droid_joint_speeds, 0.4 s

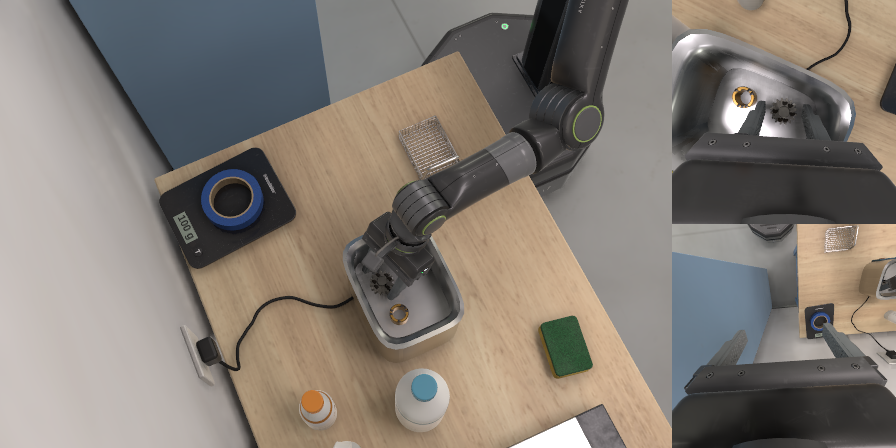R joints 119 -6 6 26 -116 32, 613 73 523, 0 0 -100, 0 100 0, 110. L joints 31 42 66 -146 78 9, 631 542 104, 38 13 -92, 31 -95 -1, 52. Torso joints 860. Camera 776 901 1480, -8 -33 -94, -92 40 -6

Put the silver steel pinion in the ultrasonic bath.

[-0.01, 0.00, 0.02, 0.00, -0.01, 0.00, 0.00, -0.12, 0.23, 0.57, 0.11, 0.07, 0.29, 0.16, 0.000]
